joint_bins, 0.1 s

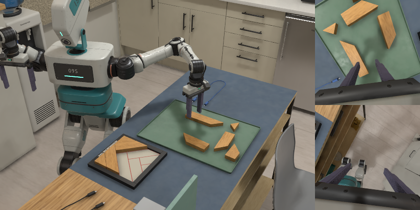R joints -26 135 66 111 -42 98 -120, 317 -196 254, 0 0 -100, 0 -100 0, 128. L joints 76 132 -70 109 102 -95 28, 134 609 78, 0 -1 -100, 77 -64 1, 59. Torso joints 206. Base. Camera 1632 728 1120, -82 -17 -55, -19 98 -1

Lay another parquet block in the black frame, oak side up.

128 128 128 128 128 128 128 255 128 130 122 121 127 132 134 118 128 128 128 128
